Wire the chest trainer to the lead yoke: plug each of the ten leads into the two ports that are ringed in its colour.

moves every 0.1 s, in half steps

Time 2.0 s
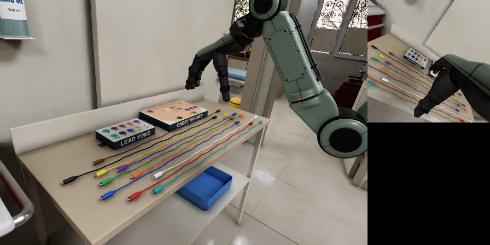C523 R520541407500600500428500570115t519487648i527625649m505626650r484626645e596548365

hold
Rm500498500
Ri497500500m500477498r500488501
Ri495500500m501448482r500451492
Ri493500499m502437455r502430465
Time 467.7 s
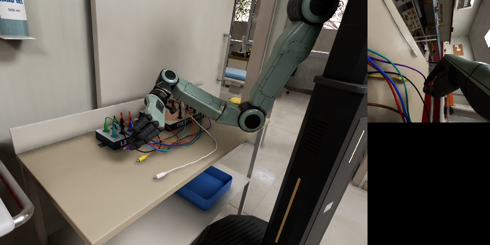C523 R468586402437571468537491407000t518543649i521569651m508553577r487551568e569573445

R511460533509554478500
R507466532507554477500m500500501r500500501
R507470532504554474500
R505472532502554474500
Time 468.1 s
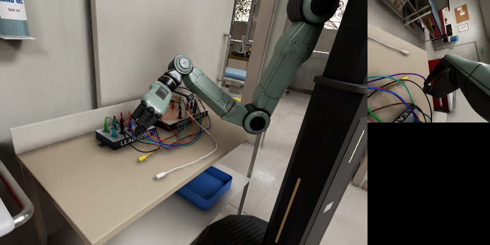C523 R470579410445583497494493400000t519543649i521569650m508553578r487551569e573574444

R503474533500554475500t501509498
R500476535498554475500i501491498m500500499r500501499
R498478536494554474500i501492498
R497480538491554475500t502510497i502490497
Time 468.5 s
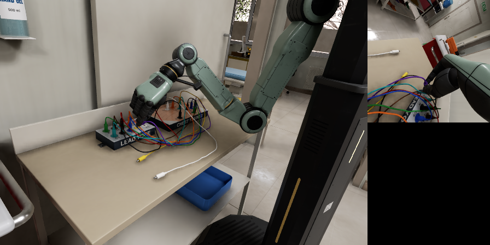C523 R471574419465593513453495412000t518543649i521569651m508553577r487552568e570573444

R495482540489554477500t502512496i502488496
R495484540486554478500t502510497i502490497m500501499
R495486542486554480500r500500499
R492488543484554482500t501510497
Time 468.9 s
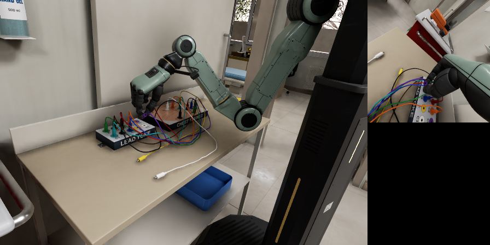C523 R471571429486598513421497439000t518543649i522569651m508554576r487552568e565572444

R492490543481554483500t501509497i501492497
R492492545480554487500m500499501r500500501
R489494547478554489500
R491494547478552491500
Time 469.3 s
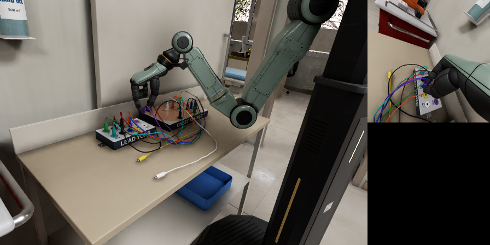C523 R469570438499600499403499477000t518543649i522569651m508553577r487552568e561571446

R492496545477552495500t502508498i501492498
R489500547476554497500m500500501r500499501
R489504547476554499500
R492504545475554500500t501509498
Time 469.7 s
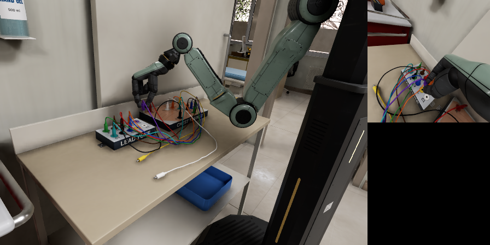C523 R467570448497598480402501519000t518543649i522569651m508553578r487551569e562571449

R492508545477554503500t501510497i501490497m500500499r500500499
R492512543478554507500t502512496i502489496
R492518543479554510500t502513496i502487496r500501499
R493522541479554512500t502515495i502486495
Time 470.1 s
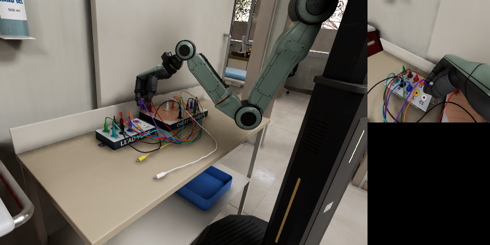C523 R464573457481592467418503557000t518543649i522568651m508553577r487551568e568573450

R493532539480554514500t503516495i502485495m500501499
R492542537482554516500r500500499
R491544531486546515500
R493538521491534510500
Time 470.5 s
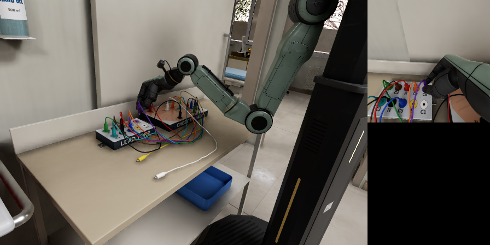C523 R461581465458585467444505582000t518543649i522568651m508554576r487552567e579575448

R495532511494522507500
R496526507497514505500t503513496i502488496
R497516503499508504500t502509498i501492498
R500506500500504502500t502508498i501493498r500500501
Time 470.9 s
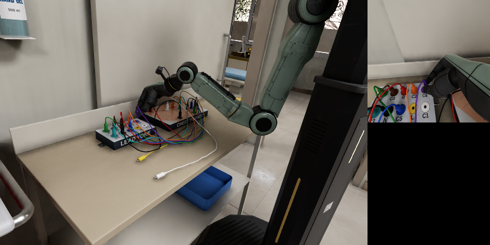C523 R460585466453582469451505587000t518543649i522569651m508554576r487552567e582576447

R500500500m500499501
hold
Rr500500501
hold
R500502500t502509497i501491497m500500501
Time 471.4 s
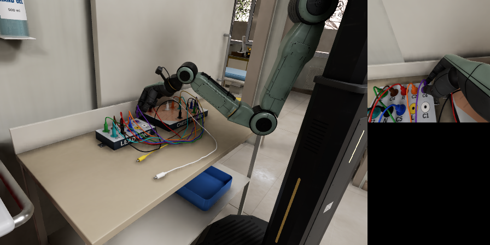C523 R460586466452582469452505588000t518543649i521569651m508553577r487552569e582576447

R494506499498500502500t502510497
R492508498m500501500r500500499
R494508499
R496508499
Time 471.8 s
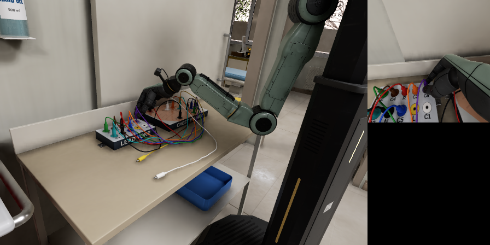C523 R459587466452582468452506588000t518543649i521569651m508554577r487552568e582576447

R498508500
R500508500
R500510500
R500510500
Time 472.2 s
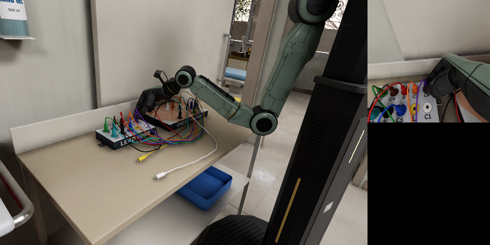C523 R459589466451581468452506588000t518543649i521569651m508554577r487552568e583576447

Rm500500499
Rt502512497i502489497
Rt502513496i502487496
Rt502515496i502486495
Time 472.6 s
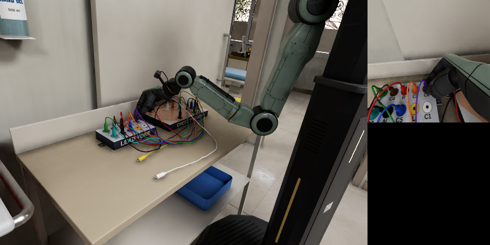C523 R459589466451581468452506588000t519543649i522568651m508554576r487552568e583576447

Rt503519494i503482493
R500506498500504498500t503521493i504480492
R501508496502510498500
R501510496502516498500
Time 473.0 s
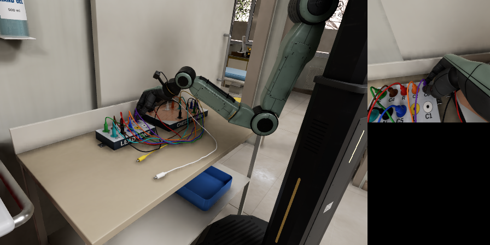C523 R459589466450582471455505589000t519543649i523567651m508554576r487552568e583576447

R501512494500520498500
R501512496500522500500
R501510496500520500500
R501510496500512498500
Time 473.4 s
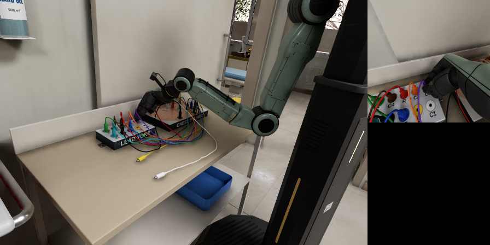C523 R459590465446581479470505595000t518543649i524567650m508554576r487552568e583576445

hold
hold
hold
R498504502498500498500t503519493i501483493
R497502503t502511496i500491496m500499505r500498504
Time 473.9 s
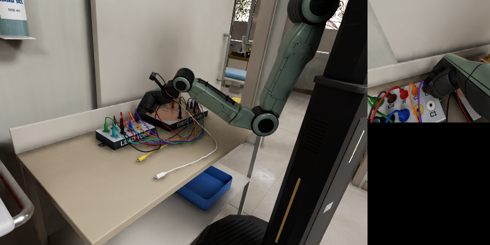C523 R459590465446582480471505596000t518543649i524567650m508554576r487552568e582576445

R498500502t501501499i498501499m500498510r500497509
Rt501497500i498505500m499501509r500499508
R498500500504498501500t501497500i498505500m499500507r500499507
R498500498506494501500t501497500i499504500m500500503
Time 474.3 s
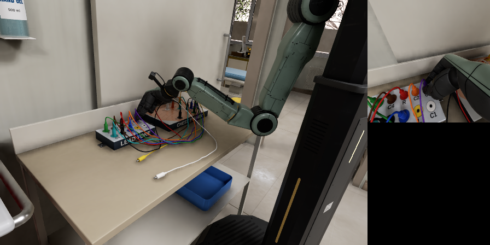C523 R459590466446582480471504596003t519540649i521572650m508554586r487549577e582576445

R498502498505492503500t502498500i500502500m500500502r500499503
R498500498505494503500t501500500i500501500m500500502
Ri500499500
Ri500499500m500499501
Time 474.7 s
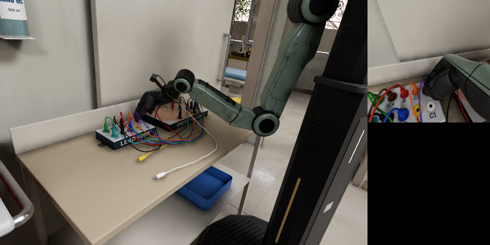C523 R459590465446582481467500594005t520539649i521573650m508553590r487548580e583576445

hold
hold
R498500500t499503500i500497500
R496500499t499505500i500496500
R496500499i501495500
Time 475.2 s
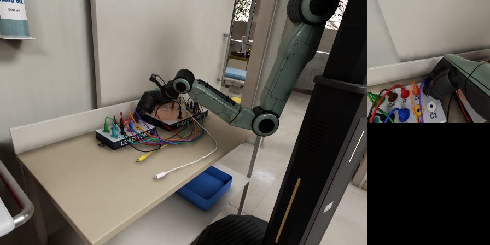C523 R458590465446582481467500594001t519541649i521570650m508552590r487548580e583576445

Rt500501500i500499500
Rt502512496i502489496m500500498r500501498
Rt503523491i504478490m500499496r500500496
Rt504531487i506471486
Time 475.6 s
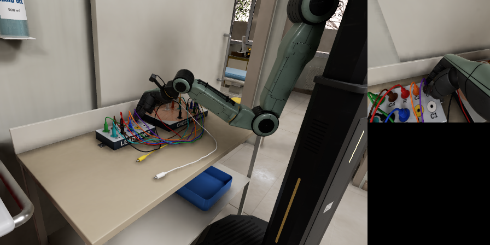C523 R458590465446582481467500594000t519543648i522568650m508552587r487548577e583576445

Rm500500496r500500496
Rm500500496r500500497
Rm500500496r500500497
R502502502499498506500m500500496r500501497
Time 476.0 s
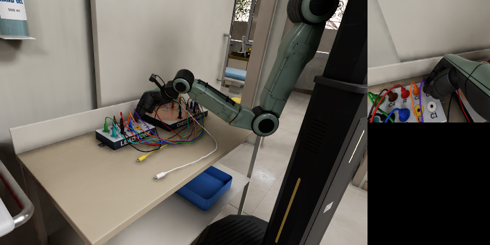C523 R458590465446582480466500594000t519543648i522568649m508552582r487548573e583576445

R505506503496498509500
R505506503496500507500m500500496r500501497
R504508501
R500512500t504530487i506471486m500501497r500501497
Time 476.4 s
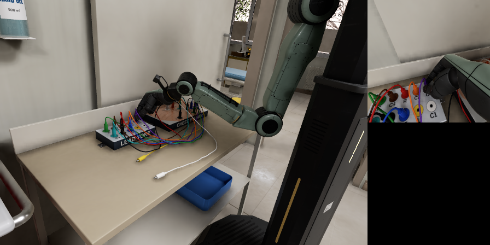C523 R459590465442578479466500594000t519543648i522568649m508552578r487550570e586577445

R500512500
R502512500
Ri506471487m500501499r500501499
hold
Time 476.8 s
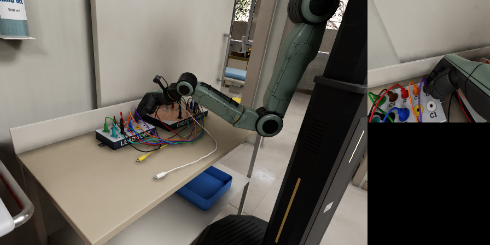C523 R459590465441578479466500594000t520544648i522568650m508554576r487551568e587577445

R500512500
Rt504533485i506467484
R500516500t504536483i507465482
R500518498i507464482
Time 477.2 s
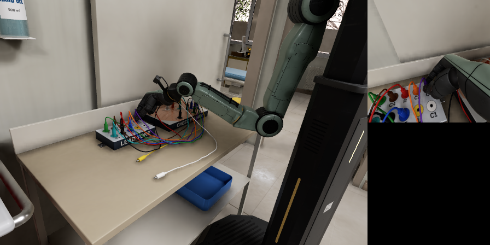C523 R458591465441578479466500594000t520544648i522568650m508554576r487551567e587577445

R500520498t505536483i507464481
R500522500
Ri507464481
hold
hold
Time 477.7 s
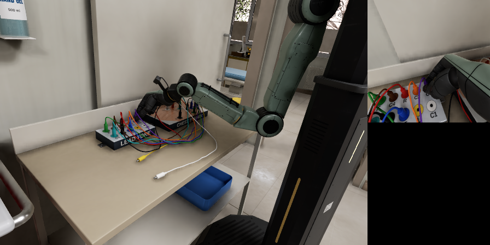C523 R459591465441578479466500594000t520544648i522568650m508554576r487551567e587577445

R500522498t505540480i508460478
R498524498t505541479i508459477
R497524497
R495520497t506541479
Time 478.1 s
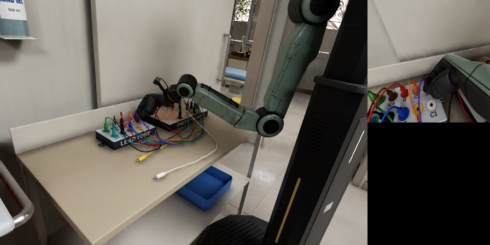C523 R459592465441578479466500594000t520544648i522568650m508554576r487551567e587577445

R497520497
R501522496
R502522498
R502520500
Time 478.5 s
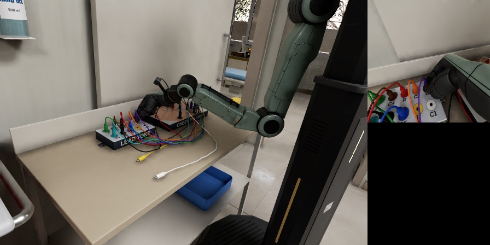C523 R459592465441578479466500594000t520545648i523569650m508554576r487551567e588577445

R504520501
R504518501
R500518498
R498520498
hold
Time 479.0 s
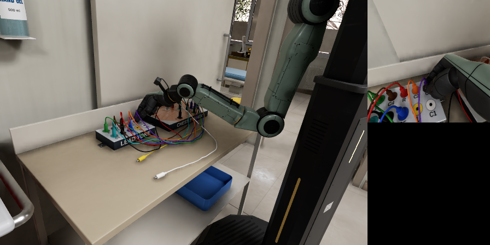C523 R459592465441578479466500594000t520545648i523569650m508554576r487551567e588577445

hold
R498510498t505537482i507462480m500500501r500500501
R498504498t502521492i503479491m500501504r500498505
R498502498t500500499i499499498m500497508r500500508
